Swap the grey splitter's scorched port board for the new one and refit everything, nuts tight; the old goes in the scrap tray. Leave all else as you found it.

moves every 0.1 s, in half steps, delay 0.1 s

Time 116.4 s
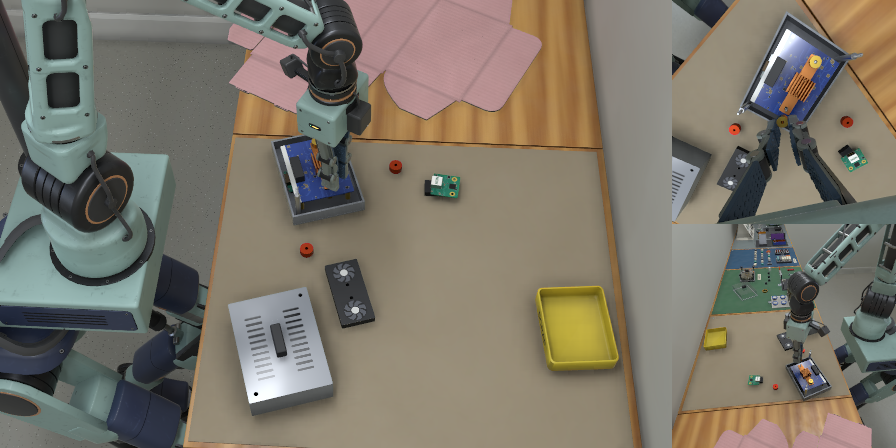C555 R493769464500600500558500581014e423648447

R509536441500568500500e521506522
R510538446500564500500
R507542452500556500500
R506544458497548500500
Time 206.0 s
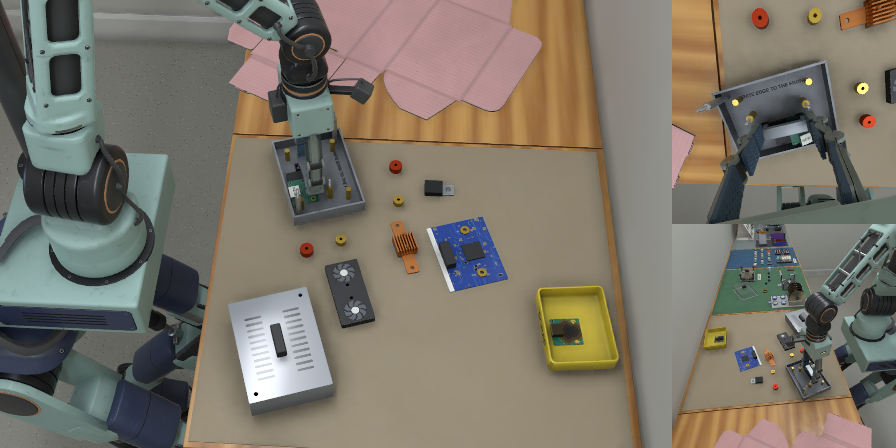C555 R483778477500600498526498403060e421649458

R498502501
R498488501
R498476501
R500470500
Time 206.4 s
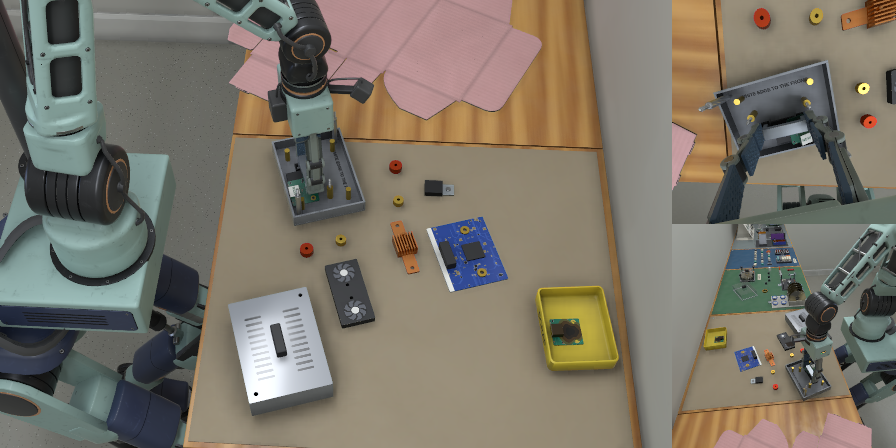C555 R482777477500600500526500403060e420648454

R500482500
R500494500
hold
hold
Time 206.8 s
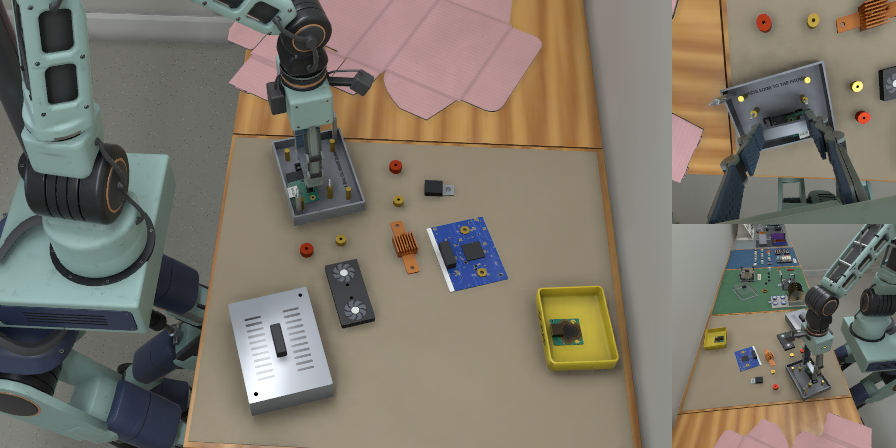C555 R482773477500600500526500403060e419648451

R501514502
R502526503
R501526502
R500516500
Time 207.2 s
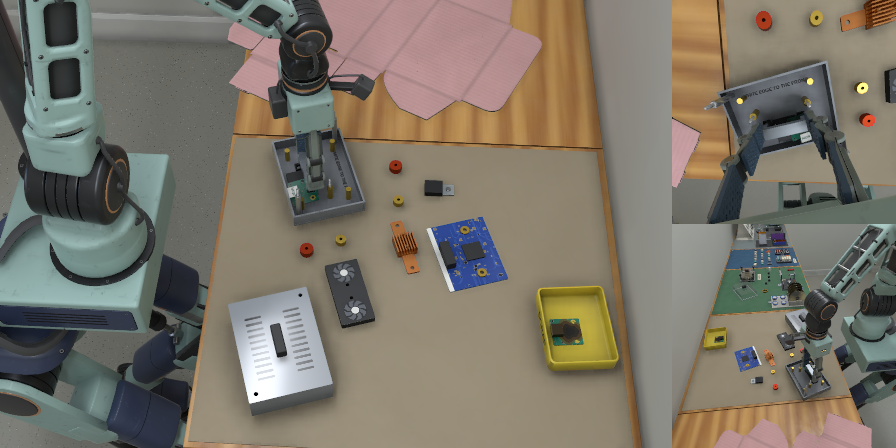C555 R483778478500600500526500403060e421649456

R500512500
R501512502
R500514500
R498516501
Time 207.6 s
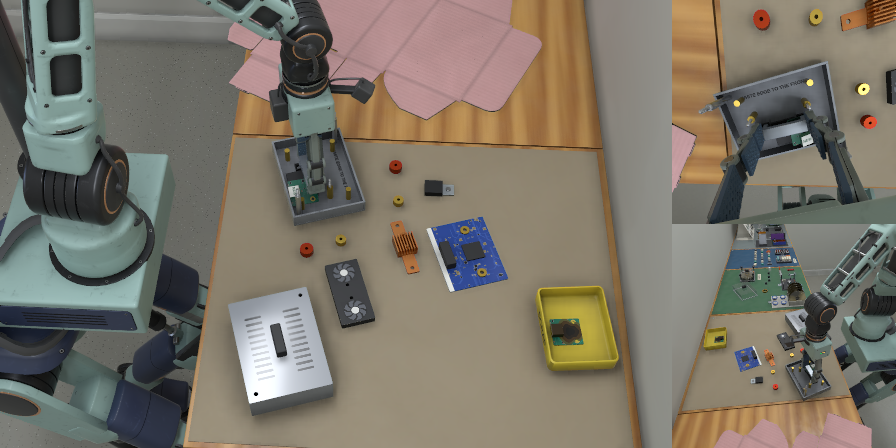C555 R483778477500600498526498403060e421649458

hold
R497516502
hold
hold
R497502502
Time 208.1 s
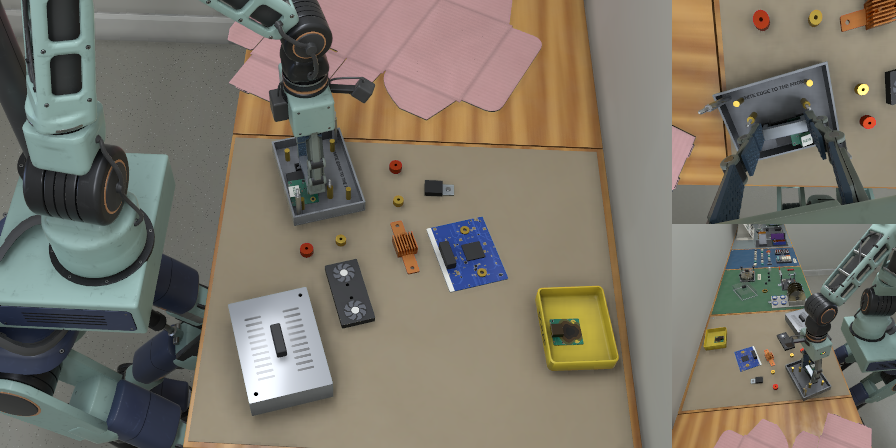C555 R483778477501600498526498403060e421649459

R498488501
R498476501
R500472500
R500482500
